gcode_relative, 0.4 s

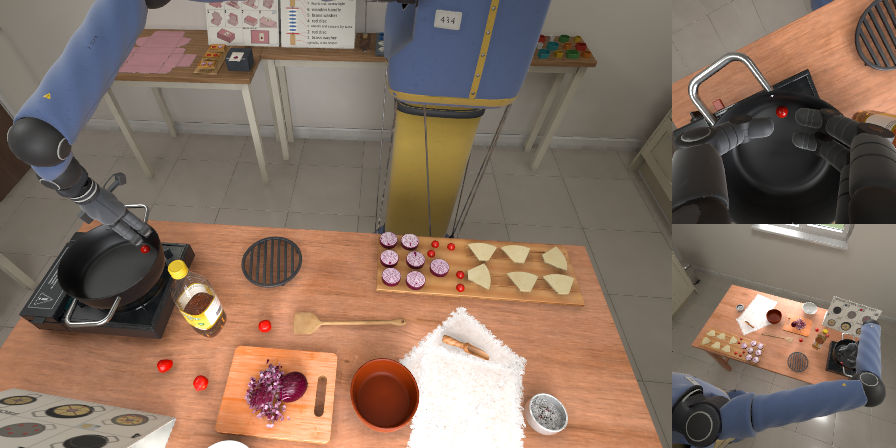R 695 -795 196, -20 6 -98, 40 92 -2, 23, tips 0 -24 158, 15 22 160, -15 21 160. Base. Camera 1222 -150 970, -63 -13 -77, -17 98 -3

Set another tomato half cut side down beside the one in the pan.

G91 G1 X-14.4 Y90.1 Z17.9 A-0.1 B-1.0 C0.5 S23.1
